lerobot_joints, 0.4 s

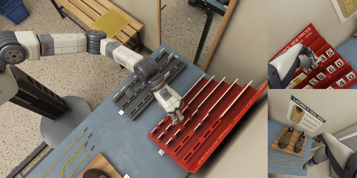R joints 125 18 -83 94 -91 97 -104, 498 6 506, 0 0 -100, 100 0 0, 96, tips 15 -12 123, 21 106 124, 4 106 125, -13 107 122, -28 104 102. L joints 8 57 15 86 65 -47 -13, 589 587 201, 42 2 -91, -91 -4 -42, 0, tips 20 -61 114, 23 -74 128, 2 -69 128, -9 -33 67, -20 -33 62. Torso joints 723. Base. Camera 713 439 990, -37 10 -92, 55 82 -13
{"right_j1.pos": 125.0, "right_j2.pos": 18.1, "right_j3.pos": -82.7, "right_j4.pos": 94.3, "right_j5.pos": -91.4, "right_j6.pos": 96.8, "right_j7.pos": -104.1, "right_grip.pos": 100, "right_thumb_x.pos": 14.9, "right_thumb_y.pos": -12.0, "right_thumb_z.pos": 123.1, "right_index_x.pos": 21.1, "right_index_y.pos": 105.6, "right_index_z.pos": 124.2, "right_middle_x.pos": 3.9, "right_middle_y.pos": 106.3, "right_middle_z.pos": 125.3, "right_ring_x.pos": -12.5, "right_ring_y.pos": 106.7, "right_ring_z.pos": 121.6, "right_little_x.pos": -28.1, "right_little_y.pos": 104.4, "right_little_z.pos": 102.2, "left_j1.pos": 8.1, "left_j2.pos": 56.7, "left_j3.pos": 15.3, "left_j4.pos": 85.8, "left_j5.pos": 65.1, "left_j6.pos": -47.3, "left_j7.pos": -12.8, "left_grip.pos": 0, "left_thumb_x.pos": 19.5, "left_thumb_y.pos": -60.6, "left_thumb_z.pos": 114.1, "left_index_x.pos": 22.7, "left_index_y.pos": -73.6, "left_index_z.pos": 128.0, "left_middle_x.pos": 2.4, "left_middle_y.pos": -68.8, "left_middle_z.pos": 128.1, "left_ring_x.pos": -9.3, "left_ring_y.pos": -32.6, "left_ring_z.pos": 66.9, "left_little_x.pos": -19.8, "left_little_y.pos": -33.5, "left_little_z.pos": 62.4, "t1.pos": 722.6, "forward.pos": 0.0, "left.pos": 0.0, "turn_left.pos": 0.0}

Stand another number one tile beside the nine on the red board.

{"right_j1.pos": 125.0, "right_j2.pos": 18.2, "right_j3.pos": -82.7, "right_j4.pos": 94.4, "right_j5.pos": -91.4, "right_j6.pos": 96.8, "right_j7.pos": -104.0, "right_grip.pos": 100, "right_thumb_x.pos": 14.9, "right_thumb_y.pos": -12.0, "right_thumb_z.pos": 123.1, "right_index_x.pos": 21.1, "right_index_y.pos": 105.6, "right_index_z.pos": 124.3, "right_middle_x.pos": 3.9, "right_middle_y.pos": 106.3, "right_middle_z.pos": 125.3, "right_ring_x.pos": -12.6, "right_ring_y.pos": 106.7, "right_ring_z.pos": 121.6, "right_little_x.pos": -28.1, "right_little_y.pos": 104.4, "right_little_z.pos": 102.2, "left_j1.pos": 29.3, "left_j2.pos": 53.1, "left_j3.pos": -0.1, "left_j4.pos": 73.6, "left_j5.pos": 60.8, "left_j6.pos": -47.7, "left_j7.pos": -14.3, "left_grip.pos": 0, "left_thumb_x.pos": 20.0, "left_thumb_y.pos": -64.0, "left_thumb_z.pos": 111.1, "left_index_x.pos": 22.7, "left_index_y.pos": -70.9, "left_index_z.pos": 127.7, "left_middle_x.pos": 2.6, "left_middle_y.pos": -66.3, "left_middle_z.pos": 127.5, "left_ring_x.pos": -9.6, "left_ring_y.pos": -32.6, "left_ring_z.pos": 67.1, "left_little_x.pos": -18.5, "left_little_y.pos": -34.1, "left_little_z.pos": 62.7, "t1.pos": 722.6, "forward.pos": 0.0, "left.pos": -0.1, "turn_left.pos": 0.0}
